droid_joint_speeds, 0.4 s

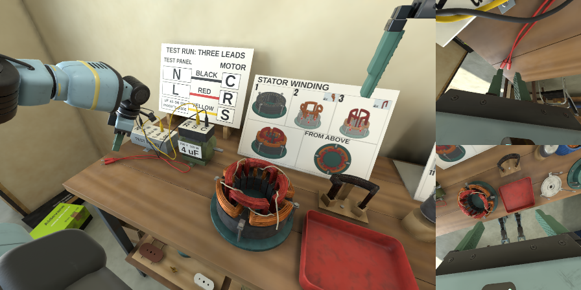R joints 162 13 -99 67 -53 107 -124, 507 -74 360, 0 0 -100, 0 -100 0, 110. L joints -24 126 28 72 103 -94 -35, 465 602 71, -40 31 -86, -61 -79 1, 24. Torso joints 358. Base. Camera 208 44 434, 70 40 -59, 50 -87 0

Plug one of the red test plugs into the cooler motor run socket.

[0.00, 0.00, 0.00, -0.01, 0.00, 0.00, 0.00, 0.00, -0.08, 0.05, -0.03, -0.10, -0.05, 0.00, -0.12, 0.78, 0.000, 0.000, 0.000, 0.000]
